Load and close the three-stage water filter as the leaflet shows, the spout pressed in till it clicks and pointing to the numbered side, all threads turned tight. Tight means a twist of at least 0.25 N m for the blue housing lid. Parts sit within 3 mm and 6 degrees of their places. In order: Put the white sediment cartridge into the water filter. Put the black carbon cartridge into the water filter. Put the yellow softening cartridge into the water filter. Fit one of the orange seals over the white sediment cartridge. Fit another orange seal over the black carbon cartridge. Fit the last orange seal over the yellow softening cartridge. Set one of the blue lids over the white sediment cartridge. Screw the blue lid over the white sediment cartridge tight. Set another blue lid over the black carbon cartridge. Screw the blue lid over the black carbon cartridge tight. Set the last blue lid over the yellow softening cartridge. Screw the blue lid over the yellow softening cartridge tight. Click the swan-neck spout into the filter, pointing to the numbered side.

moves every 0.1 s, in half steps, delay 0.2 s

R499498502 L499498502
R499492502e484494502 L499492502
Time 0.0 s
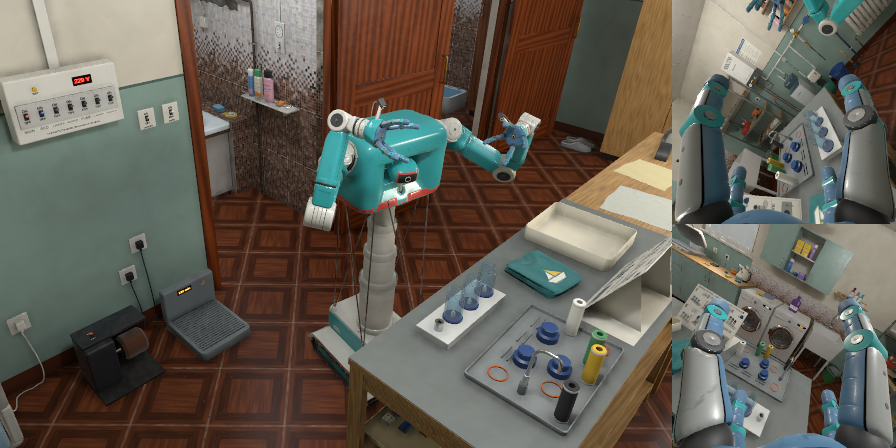C531 R552652620585506448449533420126t500427623i572500623m500572623r428500623e491715622 L655688699437507423424517563126t500573623i573500623m500427623r427500623e688748776

R498480501e459476509 L499482502e501484502
R496466501e446460514 L498466501e499470502
R497456503e446446516 L498454501e499458502
R499446504e450436515 L501446502e502450499
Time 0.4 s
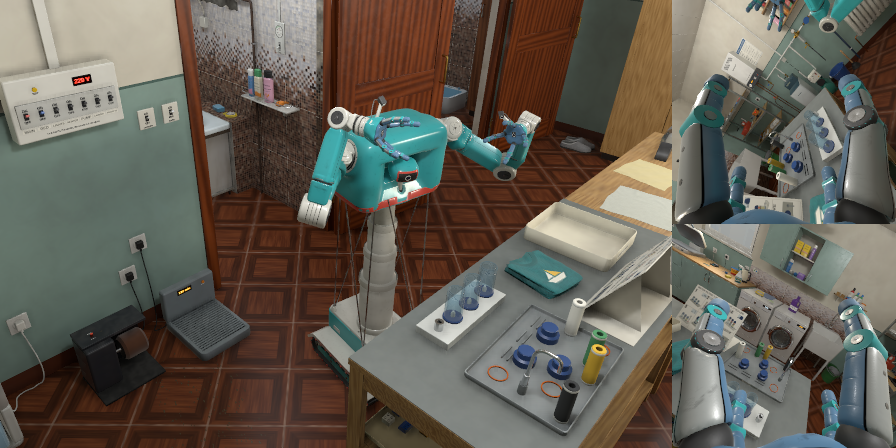C531 R552650620585507448449533420126t500427623i572500623m500572623r428500623e487713623 L655686699437507423424517563126t500573623i573500623m500427623r427500623e688746776

R501446502e460436515 L501446502e504450499
R500452500e470446512 L498452501e501456502
R498456501e476452511 L498456501e499458502
R498456501e476452511 L499456502e499458502
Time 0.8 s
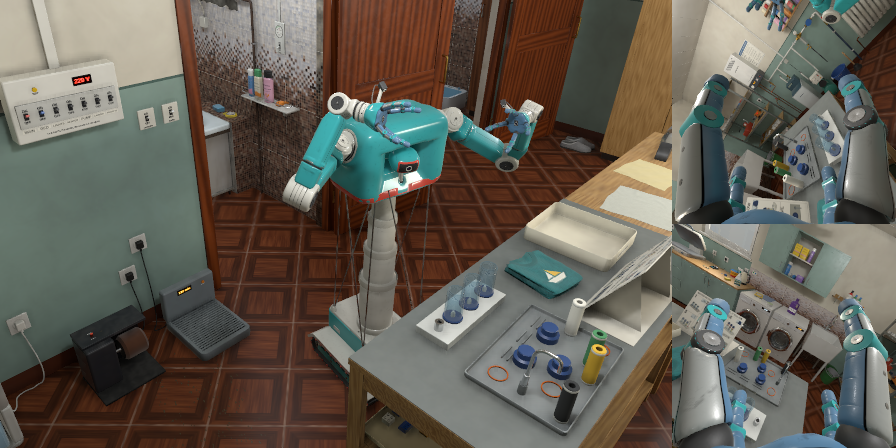C531 R552639620585506448449533420126t500427623i572500623m500572623r428500623e476699626 L655674699437507423424517563126t500573623i573500623m500427623r427500623e688735776

R501456502e478452510 L501456502e499460502
R501458502e476452512 L501458502e499460502
R498460501e474452513 L500458500e499460502
R498464501e474456513 L498464501e495464505
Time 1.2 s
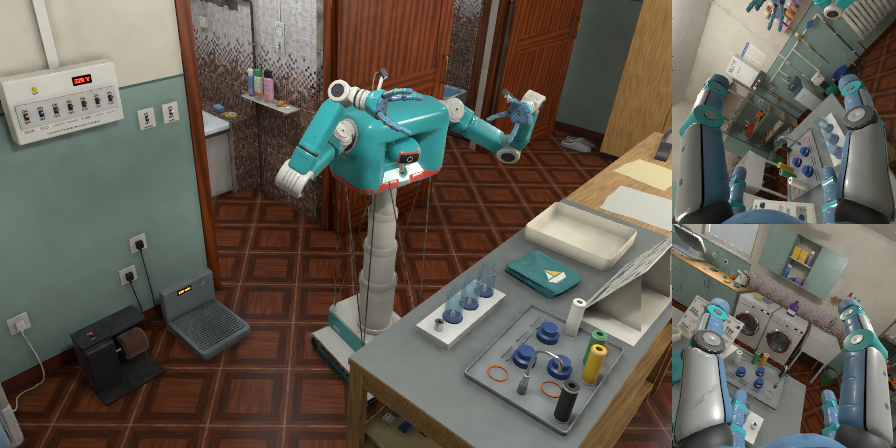C531 R552629620585506448449533420126t500427623i572500623m500572623r428500623e471688629 L655665699437507423424517563126t500573623i573500623m500427623r427500623e688726776

R498476501e475468515 L499476502e493476506
Re480484511
hold
hold
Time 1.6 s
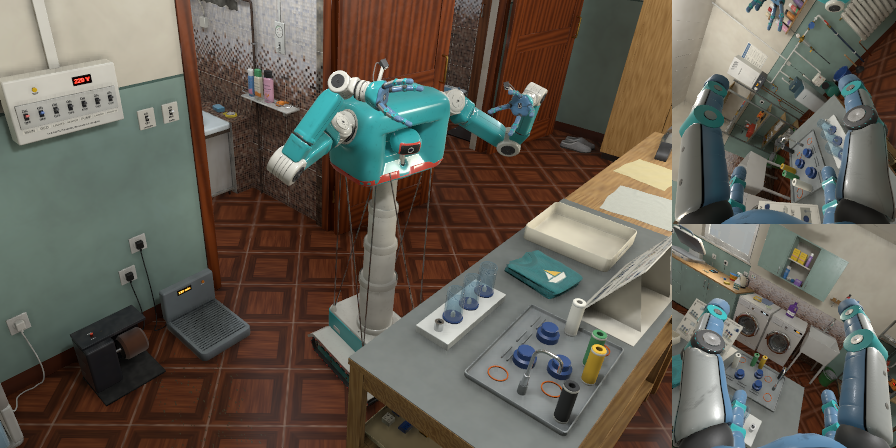C531 R552624620585507448449533420126t500427623i572500623m500572623r428500623e465678632 L655659699437507423424517563126t500573623i573500623m500427623r427500623e687718777

L500496500
hold
B500500499
B500500495
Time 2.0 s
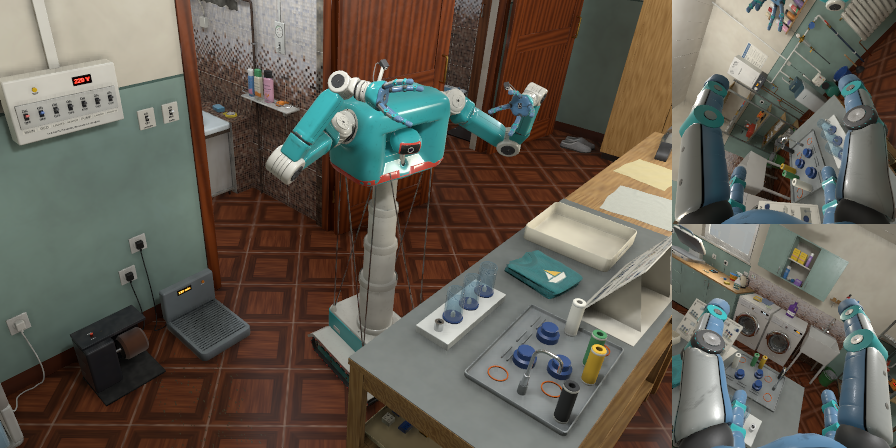C531 R552624620585507449449533420126t500427623i572500623m500572623r428500623e464678632 L655659699437507423424517563126t500573623i573500623m500427623r427500623e687718777

B500500488
B500500479
L497496503 B500499472
B500498466
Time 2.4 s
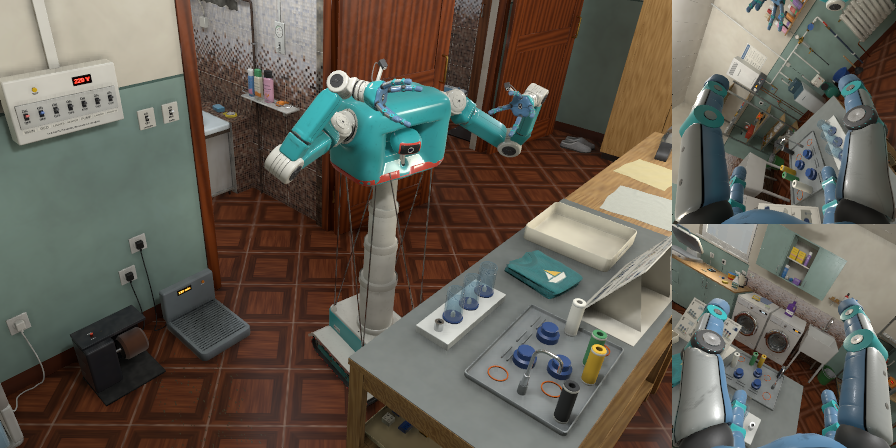C531 R551624620585507447448533421126t500427623i572500623m500572623r428500623e463678633 L655659698436507423425517564126t500573623i573500623m500427623r427500623e688718775

R498498501 B500497460
L499498498 B500497453
L498498499 B500496448
B500494443
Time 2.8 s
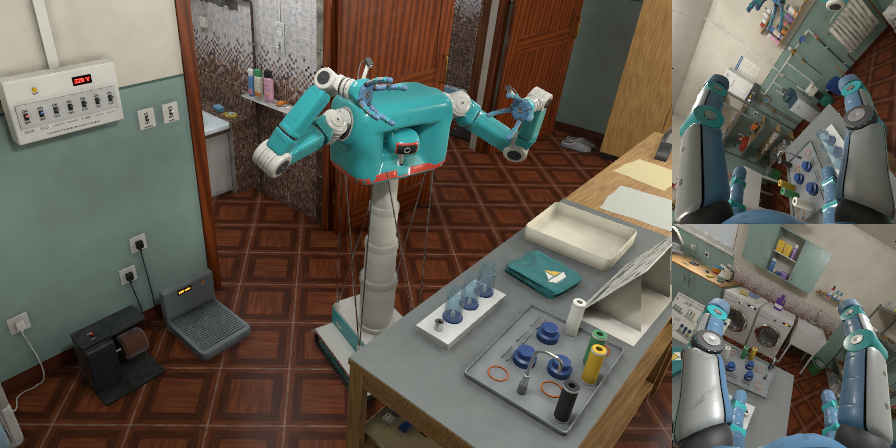C531 R537624622578507438440533427126t500427623i572500623m500572623r428500623e454678643 L649659688428507431433517572126t500573623i573500623m500427623r427500623e691718763

B500492439
B500491433
B501489429
R499496502 B502487425
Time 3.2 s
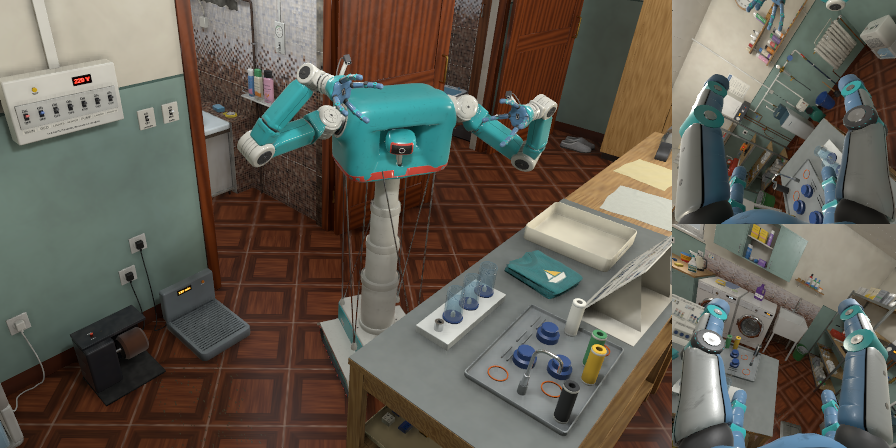C531 R517624628567506426428533439126t500427623i572500623m500572623r428500623e439678663 L639659673417507445446517583126t500573623i573500623m500427623r427500623e693718741

R498498501 B502485423
L498498499 B502484420
B503482419
B503479422
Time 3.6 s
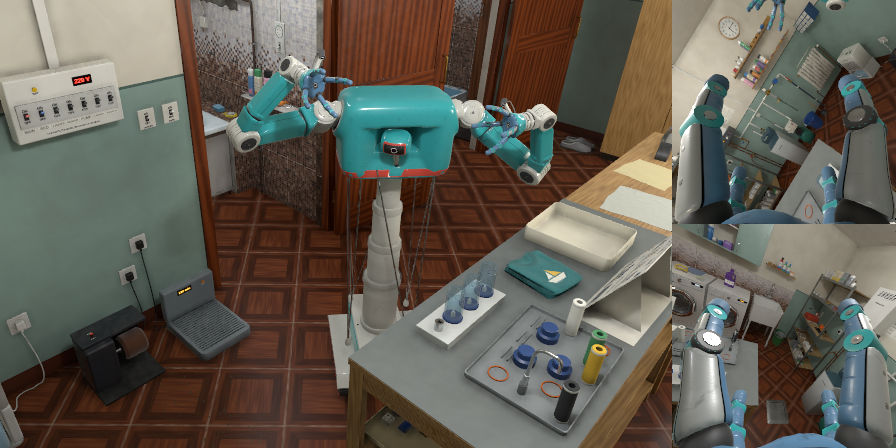C531 R493624641548507412416533457126t500427623i572500623m500572623r428500623e426678691 L623659657407507465467517593126t500573623i573500623m500427623r427500623e691718712

B503477427
R500498500 B502475426
B502473426
B501470428
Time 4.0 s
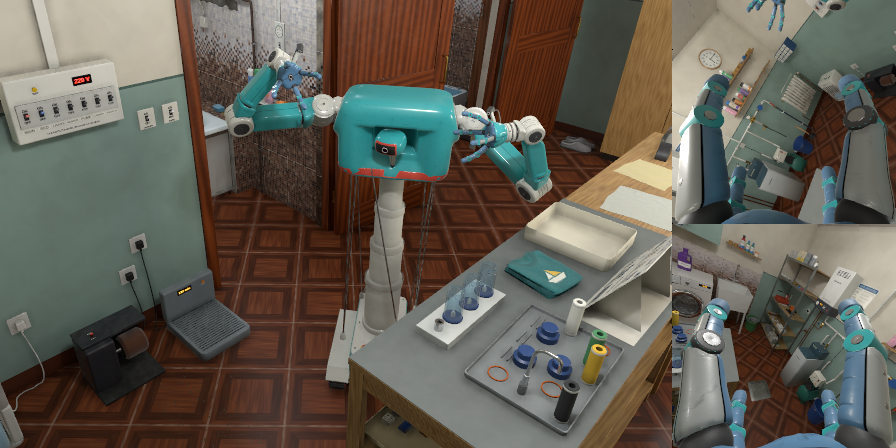C531 R473624657527507404409533477126t500427623i572500623m500572623r428500623e418678726 L602659644401507487488517598126t500573623i573500623m500427623r427500623e680718678

B501468430
B500466434
B500463439
B500461443
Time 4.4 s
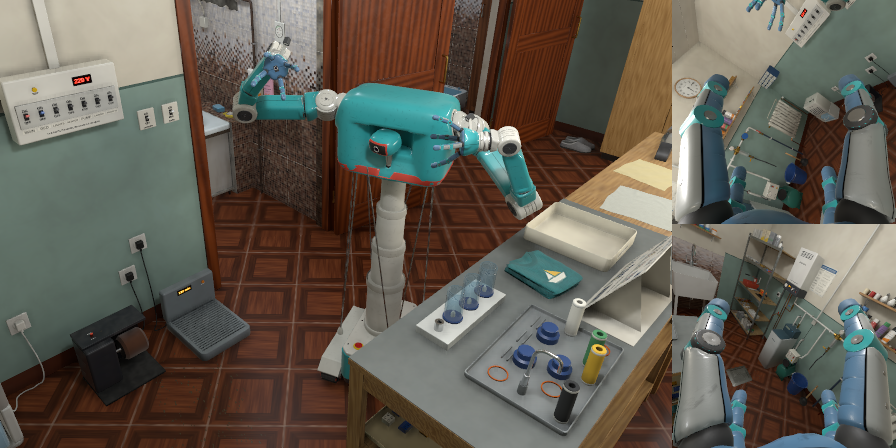C531 R456624680502506400406533500126t500427623i572500623m500572623r428500623e420678760 L578659635401507512513517598126t500573623i573500623m500427623r427500623e661718648

B499459448
B498457453
R502496501 B498455457
B499453465
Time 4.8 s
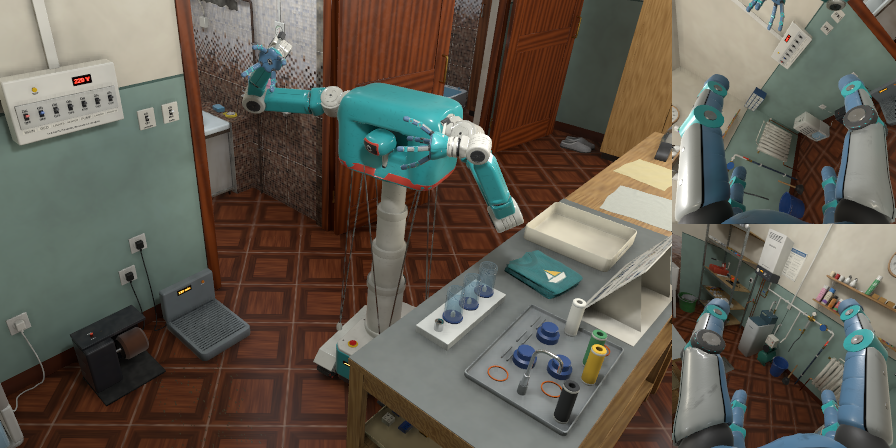C531 R445624704478507403408533522126t500427623i572500623m500572623r428500623e427678787 L552659631407507535536517592126t500573623i573500623m500427623r427500623e639718627

B498451473
B497450479
B496449477
R507494504 B496448475
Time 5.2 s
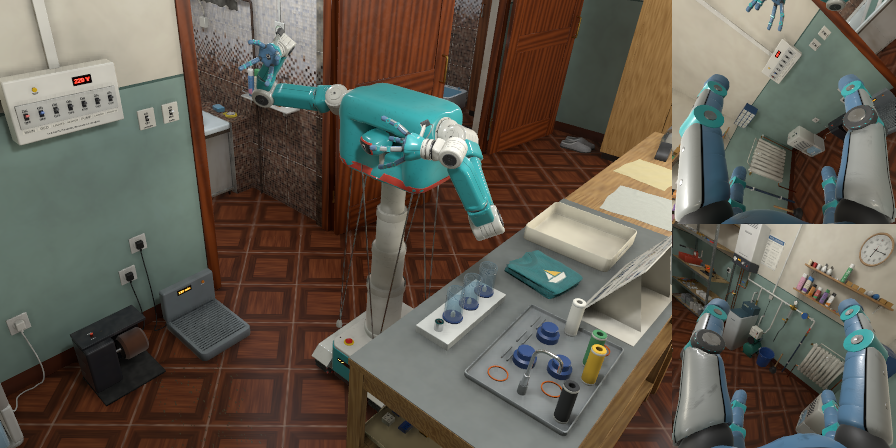C531 R440624717466507406412533534126t500427623i572500623m500572623r428500623e436678805 L537659631412507547548517586126t500573623i573500623m500427623r427500623e621718614

B497448474
B498447475
hold
B503446497
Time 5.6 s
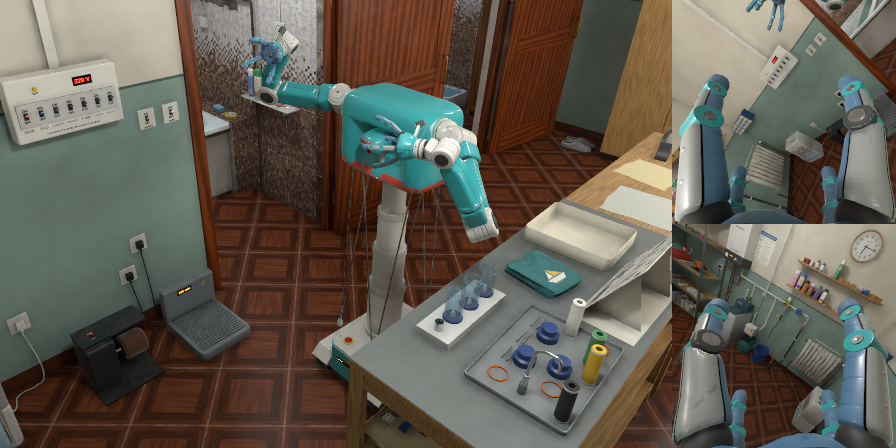C531 R441623725460506408414533540126t500427623i572500623m500572623r428500623e440678811 L532659633415507552553517583126t500573623i573500623m500427623r427500623e615718611

B509446497
B517445512
R492502494 L495500497 B524446520
B530446520
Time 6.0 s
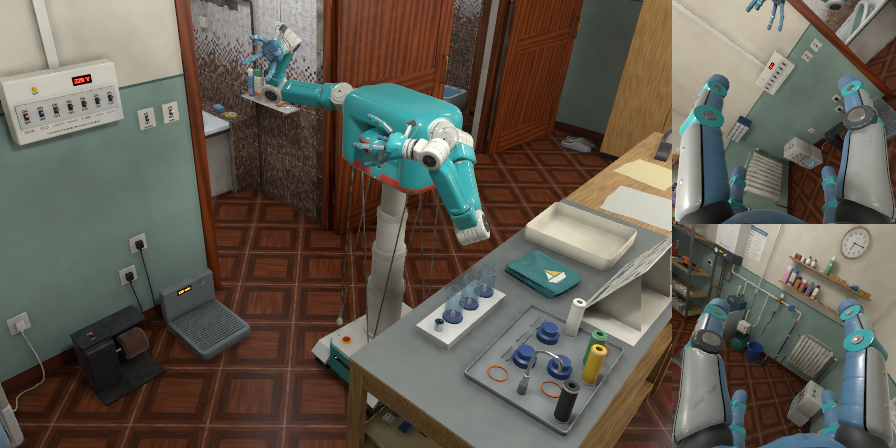C531 R439623730456506411416533544126t500427623i572500623m500572623r428500623e444678817 L526659634418507556557517581126t500573623i573500623m500427623r427500623e606718607

B537447520
B544447520
B549448519
L497500495 B554449519
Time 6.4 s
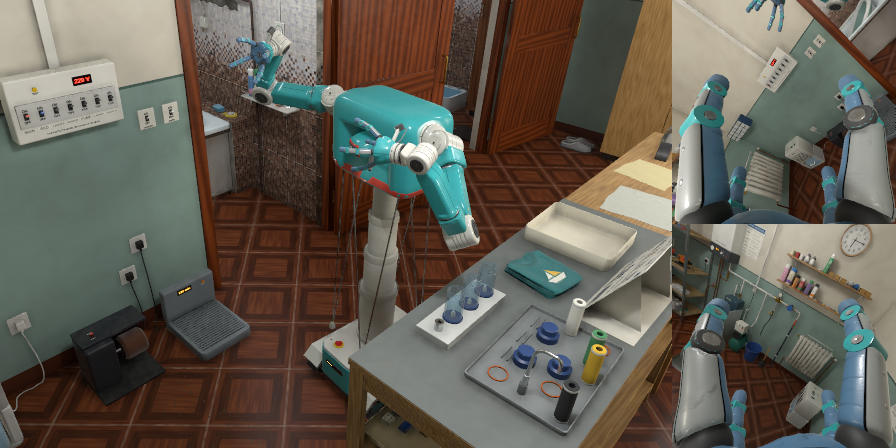C531 R430624723455506411417533544126t500427623i572500623m500572623r428500623e435678811 L517659627418507557557517580126t500573623i573500623m500427623r427500623e597718600

B560450519
B565451519
B568452518
B571453518
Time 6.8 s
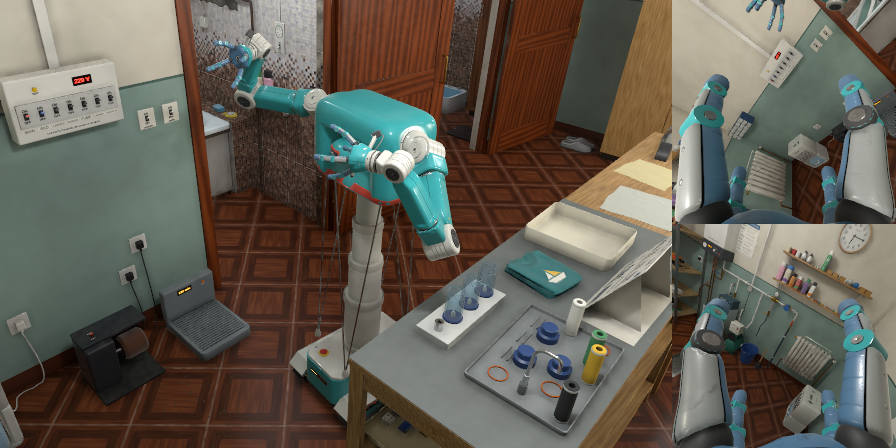C531 R410624709455506411417533545126t500427623i572500623m500572623r428500623e419678799 L497659612418507557558517580126t500573623i573500623m500427623r427500623e579718587

B574454518
B576455518
B577456518
B578457518
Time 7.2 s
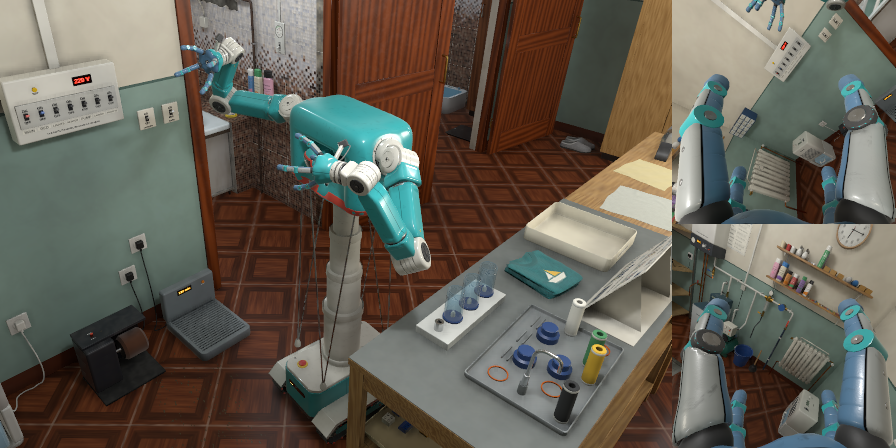C531 R390624695454507412417533546126t500427623i572500623m500572623r428500623e397678783 L475659597419507558558517579126t500573623i573500623m500427623r427500623e555718569

B579458518
B578459518
B577460518
B575461518
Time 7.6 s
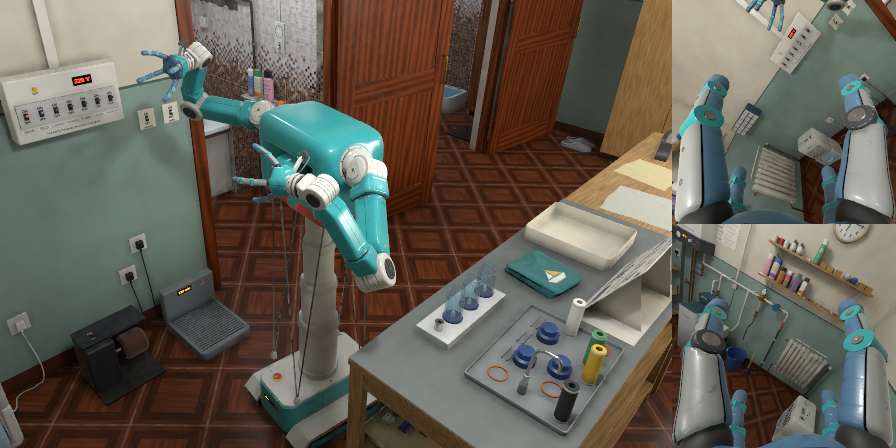C531 R361624675453507412418533547126t500427623i572500623m500572623r428500623e372678765 L445659576420507559560517579126t500573623i573500623m500427623r427500623e528718550

B572462519
B569463519
B567464519
B563464519
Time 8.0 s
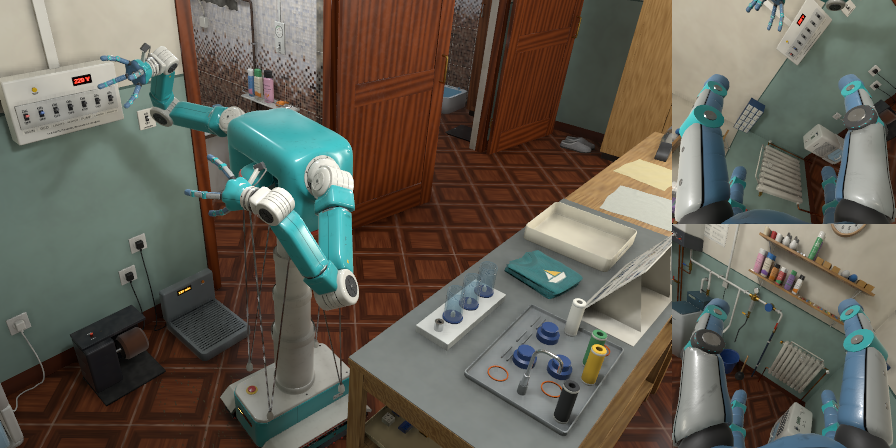C531 R337624659452507413419533548126t500427623i572500623m500572623r428500623e349677749 L419659559420507560560517578126t500573623i573500623m500427623r427500623e502718531

B558465519
R507496502 B553466520
B548466521
B542467521
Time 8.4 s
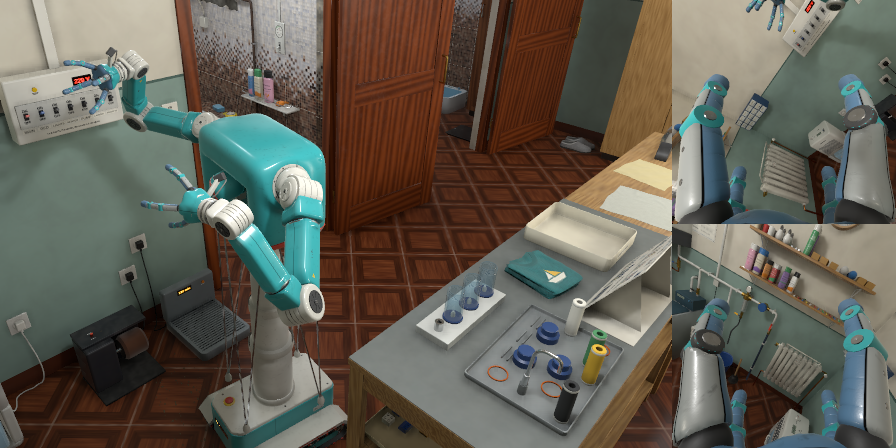C531 R316624646451507413419533548126t500427623i572500623m500572623r428500623e329678735 L398659545421507561561517577126t500573623i573500623m500427623r427500623e479718516

B537467520
B531468521
L505496503 B524468522
B517468522
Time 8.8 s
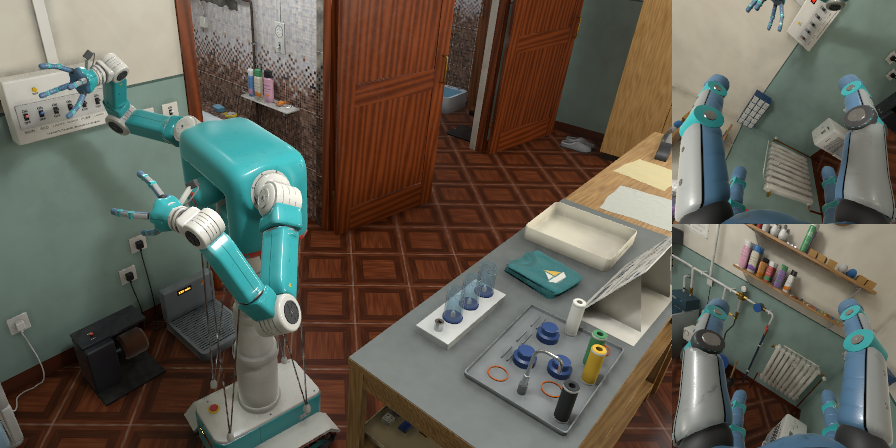C531 R305624639450507413419533549126t500427623i572500623m500572623r428500623e315677727 L386660537421507561562517577126t500573623i573500623m500427623r427500623e465718507

hold
B507468525
B507469515
B510470516
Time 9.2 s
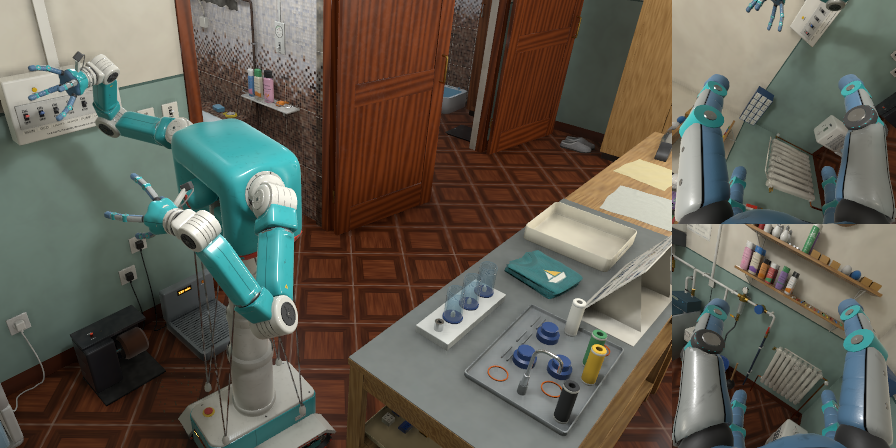C531 R300624632453507412418533546126t500427623i572500623m500572623r428500623e308677721 L385659533419507559559517579126t500573623i573500623m500427623r427500623e463718504

B512470526
B514470541
B516471554
R504496501 L506498500 B518472564
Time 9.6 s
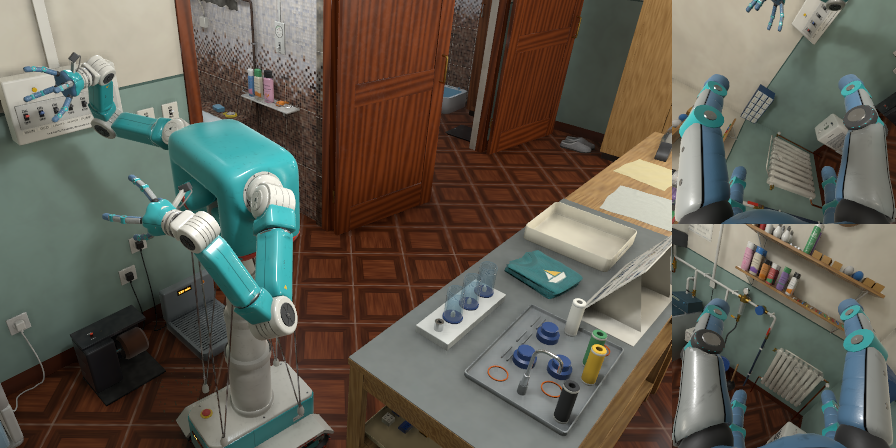C531 R298624629454507412417533546126t500427623i572500623m500572623r428500623e306677718 L383659531419507558558517579126t500573623i573500623m500427623r427500623e463718504

R499498498 B520473571
R497500495 B522474579
L499498498 B524476585
B525478588
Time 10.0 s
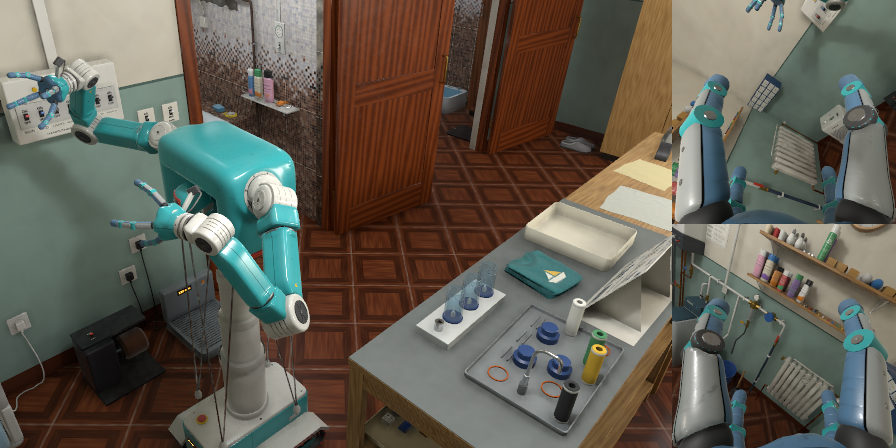C531 R294624613464506407413533536126t500427623i572500623m500572623r428500623e293677704 L389659524413507549550517585126t500573623i573500623m500427623r427500623e470718505

L502498501 B526480592
R501498498 B527482597
B528485602
B528488605
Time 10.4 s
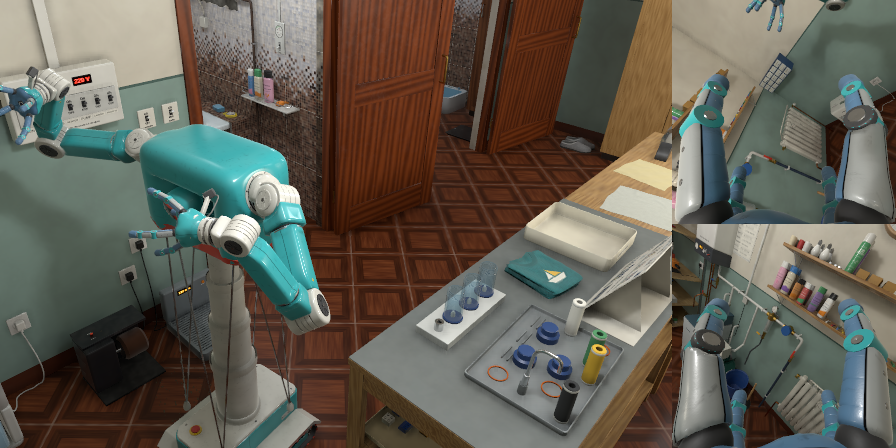C531 R291624585480506402408533521126t500427623i572500623m500572623r428500623e275677675 L400659515406507533534517593126t500573623i573500623m500427623r427500623e482718510

L502498499 B529490608
R502498499 B530493609
R501498498 L502498499500498500500 B530497612
B530499614
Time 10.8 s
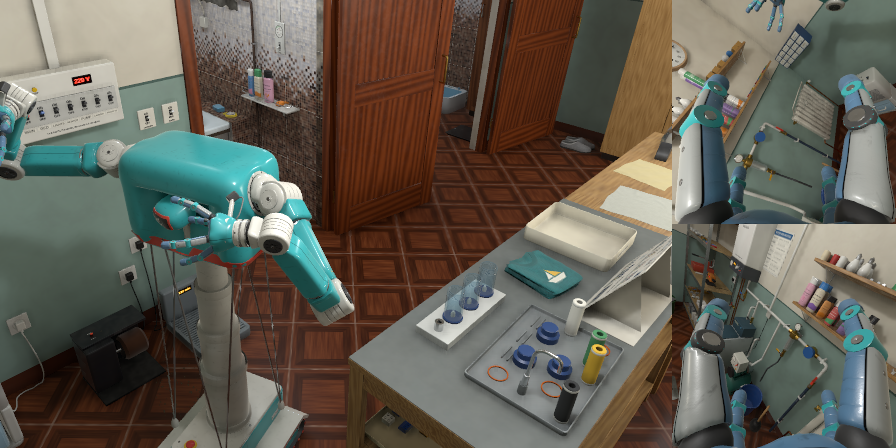C531 R294624550503506400406533500126t500427623i572500623m500572623r428500623e258677635 L417659506401507511513517598126t500573623i573500623m500427623r427500623e497718519

B531503609
B532506601
L500498500 B534509592
B534512582
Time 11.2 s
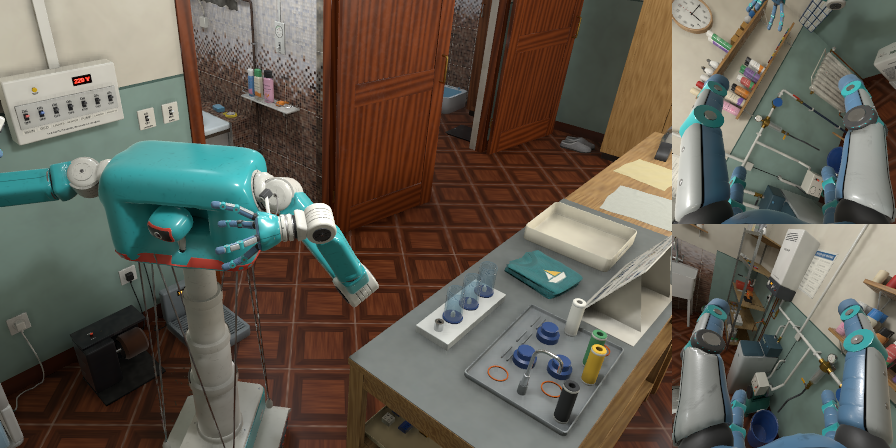C531 R311624508532506405410533472126t500427623i572500623m500572623r428500623e252677581 L441659502402507481483517597126t500573623i573500623m500427623r427500623e514718537

B534513574
B533515562
R497496505 L498496501500502500500 B532517557
B531519556
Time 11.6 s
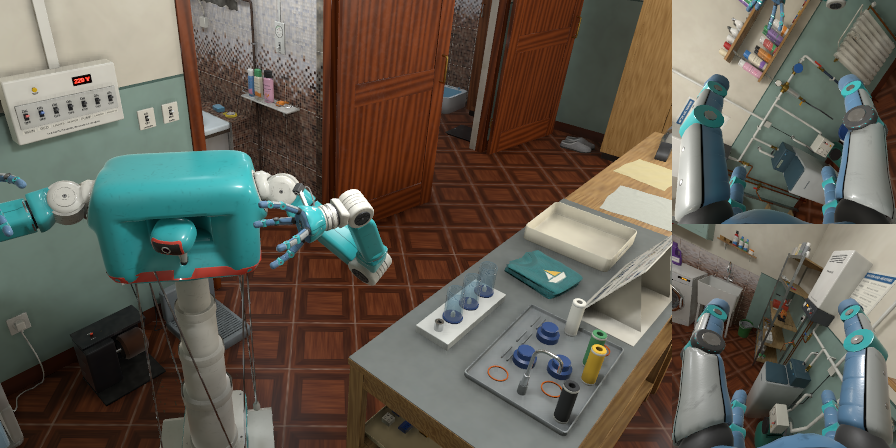C531 R336624475555507417420533449126t500427623i572500623m500572623r428500623e262677524 L463659504410507456458517589126t500573623i573500623m500427623r427500623e525718561

B529521555
B528523553
B527525548
B525527544
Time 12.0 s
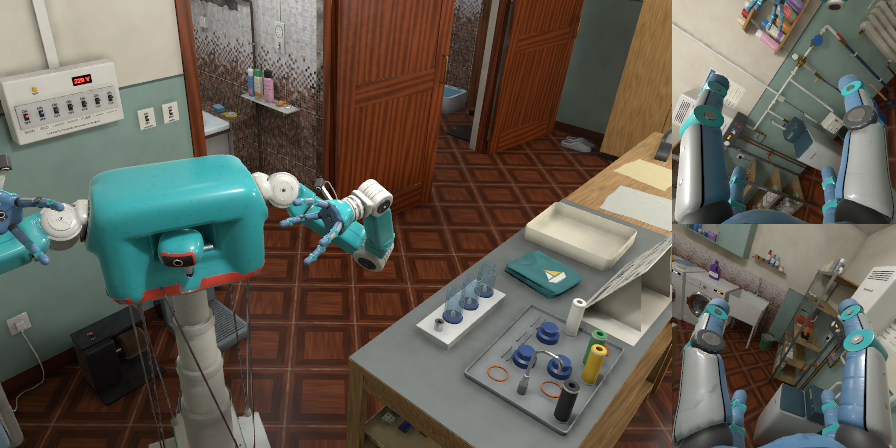C531 R368624448575507434436533431126t500427623i572500623m500572623r428500623e281677481 L483659507424507435437517576126t500573623i573500623m500427623r427500623e529718576

B522528540
B520530535
B518532529
B516533524
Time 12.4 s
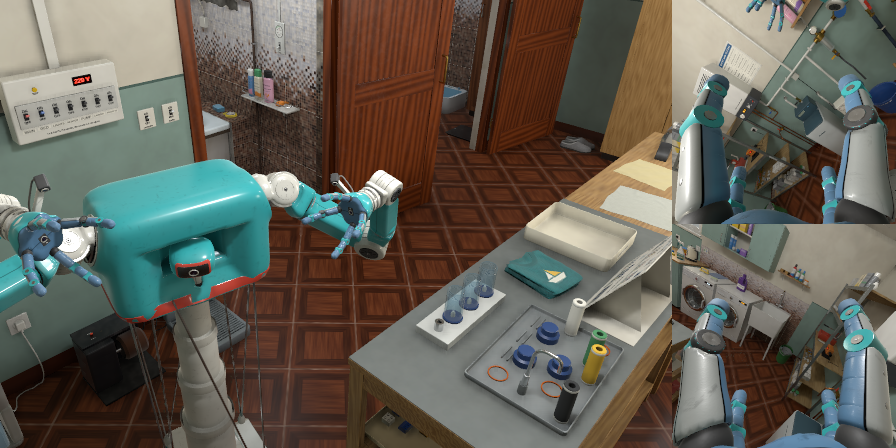C531 R392624434585507447448533421126t500427623i572500623m500572623r428500623e305677447 L496659512436507423425517564126t500573623i573500623m500427623r427500623e529718590

B513534520
R499498502 B510535514
B508537508
B506538502
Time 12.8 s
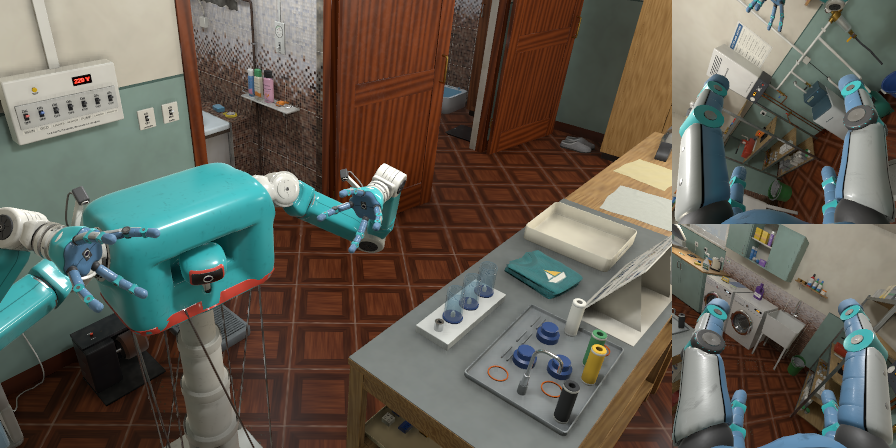C531 R417624425592507461461533414126t500427623i572500623m500572623r428500623e326677427 L507659518448507415416517552126t500573623i573500623m500427623r427500623e528718599

L498498501 B503539496
R497496503 B501539490
hold
hold
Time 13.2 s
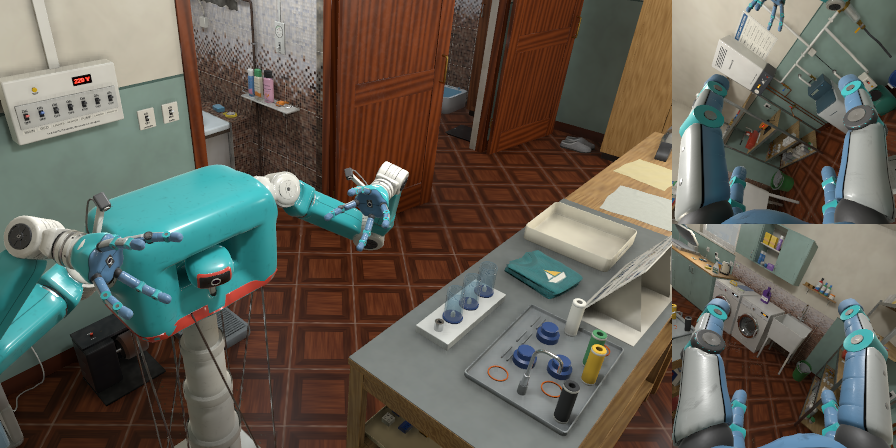C531 R425624423594507466465533412126t500427623i572500623m500572623r428500623e336677418 L511660520453507412414517548126t500573623i573500623m500427623r427500623e528718603

R497498503
hold
hold
hold
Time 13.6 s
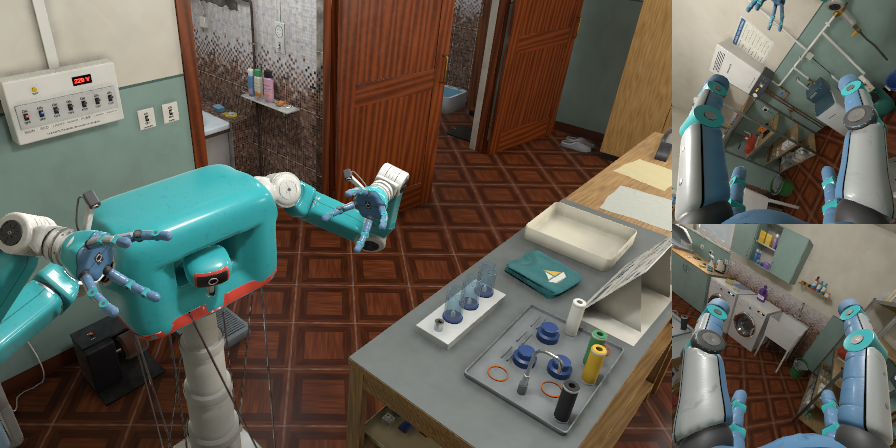C531 R420624424593506463463533413126t500427623i572500623m500572623r428500623e332677421 L510659518450507414415517550126t500573623i573500623m500427623r427500623e529718600

hold
hold
hold
hold
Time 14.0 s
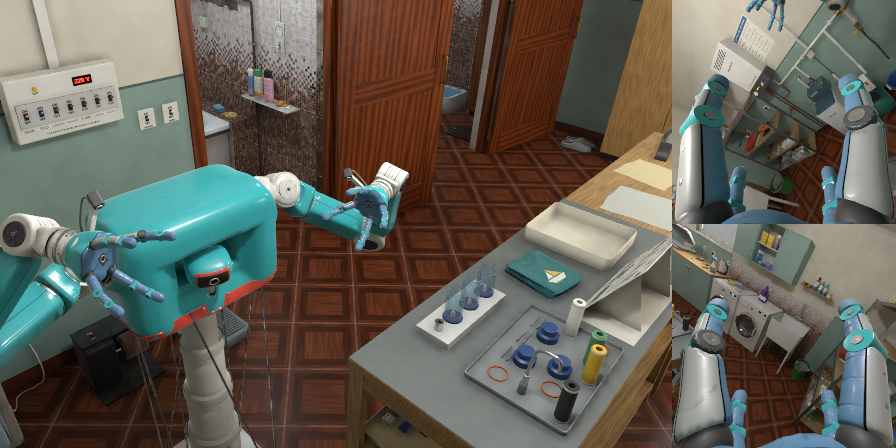C531 R422624424593506464464533413126t500427623i572500623m500572623r428500623e334677420 L510659519451507413415517549126t500573623i573500623m500427623r427500623e529718601

B501500500
B507500504
B519500512
B533500517
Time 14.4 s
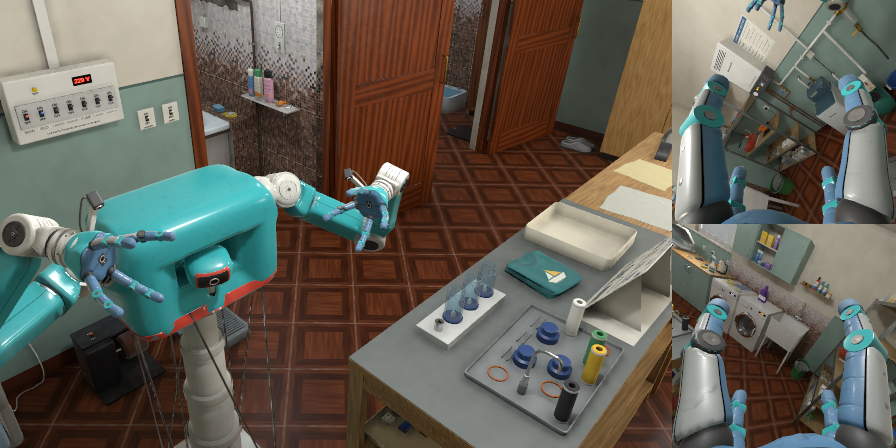C531 R422623423593506463463533413126t500427623i572500623m500572623r428500623e334677420 L510659518451507413415517550126t500573623i573500623m500427623r427500623e529718600

B544499513
B552499523
L499498498 B556499529
B556500530
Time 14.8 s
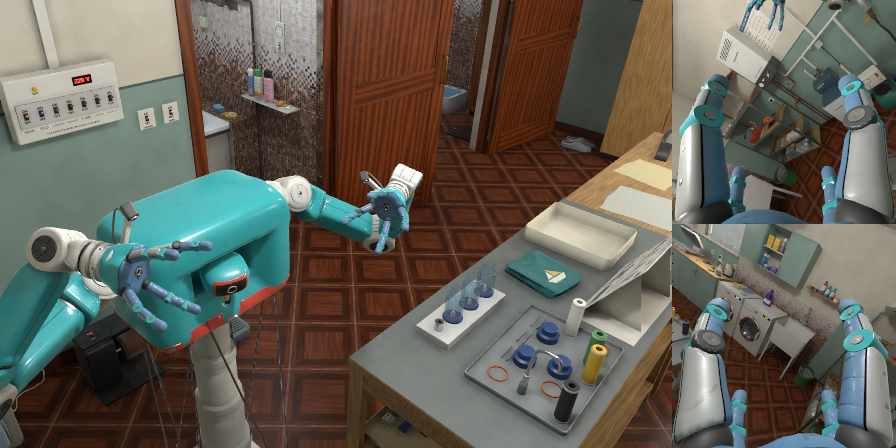C531 R442624413595507470469533411126t500427623i572500623m500572623r428500623e351677407 L524659514457507410412517544126t500573623i573500623m500427623r427500623e536718598

B551501528
B541502521
B529502510
B515503497
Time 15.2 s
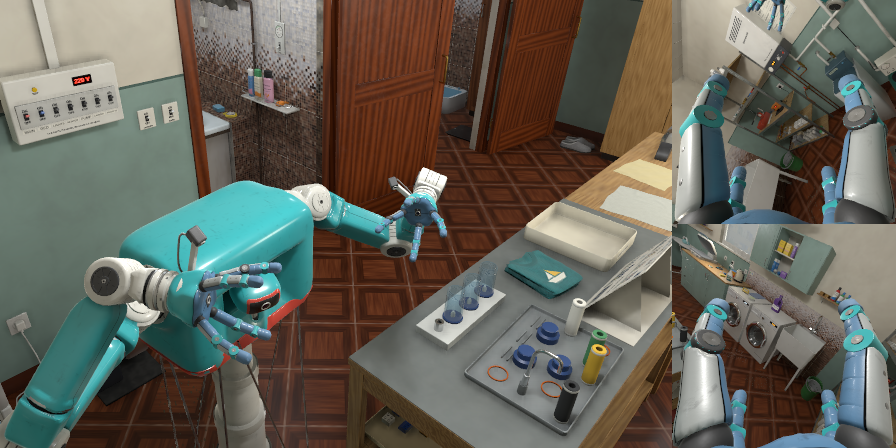C531 R468624401597507478477533408126t500427623i572500623m500572623r428500623e381677385 L541659509465507407408517536126t500573623i573500623m500427623r427500623e546718593

B505504486
B503503478
R496498501 L498498499 B505503465
B507502451
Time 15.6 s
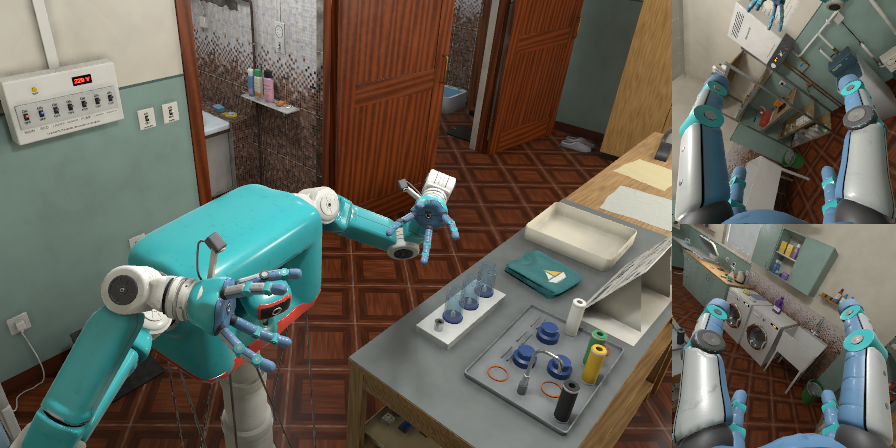C531 R476624397598506480479533408126t500427623i572500623m500572623r428500623e389677379 L547659506466507406408517534126t500573623i573500623m500427623r427500623e551718590

R501500496 B508502437
L498496501 B509500428
B510498426
L499498498 B512496426
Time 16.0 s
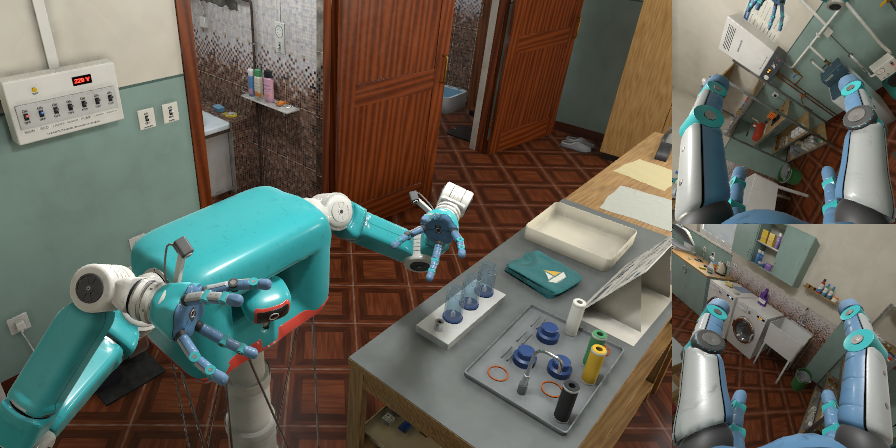C531 R460624391594506465465533412126t500427623i572500623m500572623r428500623e375677385 L547659488453507412414517548126t500573623i573500623m500427623r427500623e562718574

B512494427
B511493434
R499496504 B509491448
B508488466
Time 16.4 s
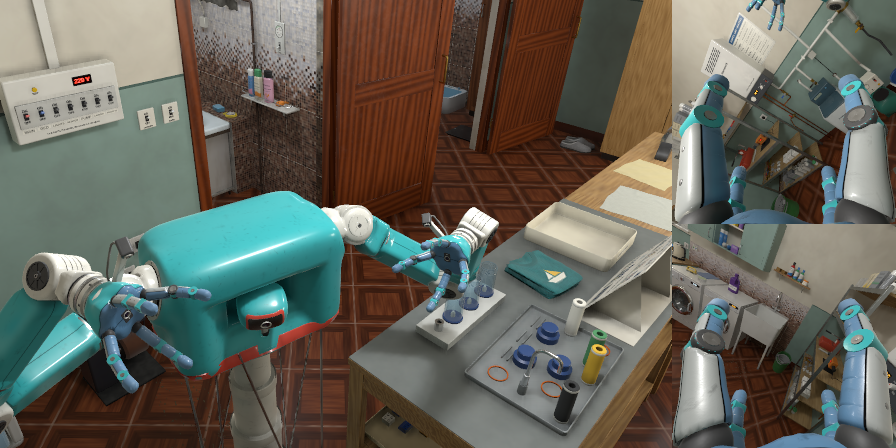C531 R437624388584507446447533422126t500427623i572500623m500572623r428500623e352677400 L543659462434507425427517566126t500573623i573500623m500427623r427500623e576718544

B505487480
R502498499 L501498502 B503486492
R502496506 L502496508
L500496508
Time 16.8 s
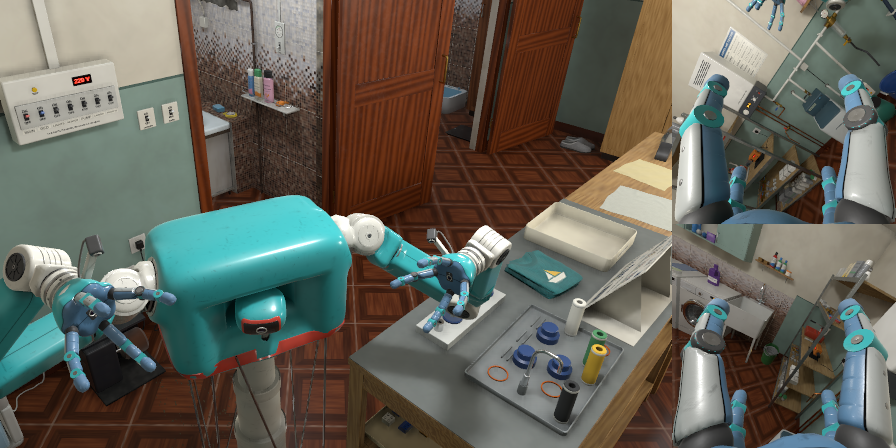C531 R427624387578507438439533428126t500427623i572500623m500572623r428500623e342677411 L540660451427507432433517573126t500573623i573500623m500427623r427500623e582718524

hold
hold
hold
hold
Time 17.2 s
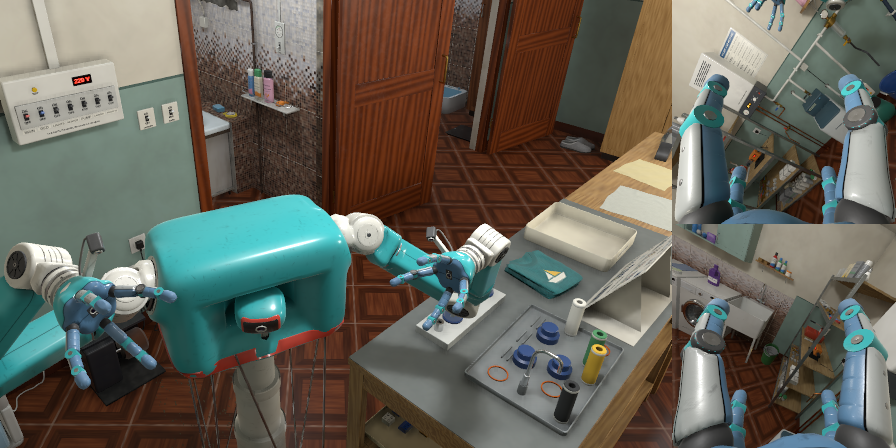C531 R427624388578506438439533428126t500427623i572500623m500572623r428500623e342677411 L540659452427507432433517573126t500573623i573500623m500427623r427500623e582718525

hold
hold
hold
B500500500
